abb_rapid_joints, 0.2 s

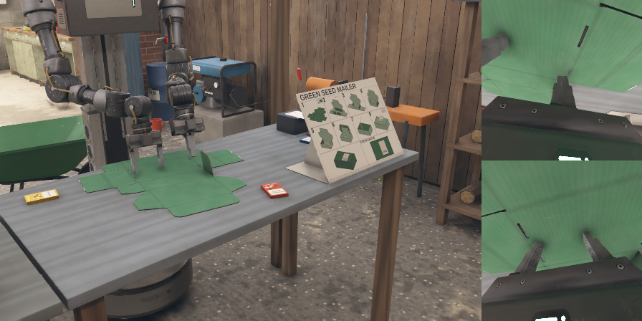R joints 18 0 -36 72 -5 -77 46, 514 -68 17, 25 -2 -97, 7 100 0, 80. L joints 14 -3 -29 78 16 -68 10, 555 83 48, 43 -5 -90, 7 100 -2, 0. Torso joints 928. Base. Camera 1937 -593 574, -79 50 -34, 54 84 -2
T_ROB_R: MoveAbsJ [18.3,-0.4,-36.2,72.4,-5.5,-76.7,45.5], vmax, fine, tool0;
T_ROB_R: g_MoveTo 79.6;
T_ROB_L: MoveAbsJ [14.1,-3.4,-29.0,77.8,15.8,-67.6,10.3], vmax, fine, tool0;
T_ROB_L: g_MoveTo 0.0;
Set_torso [927.8];
Set_base [0.0,0.0,0.0];

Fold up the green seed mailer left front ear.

T_ROB_R: MoveAbsJ [18.6,-0.7,-36.4,70.0,-5.4,-75.1,45.6], vmax, fine, tool0;
T_ROB_R: g_MoveTo 79.9;
T_ROB_L: MoveAbsJ [8.6,-0.2,-24.7,86.5,13.2,-74.2,7.9], vmax, fine, tool0;
T_ROB_L: g_MoveTo 1.4;
Set_torso [926.9];
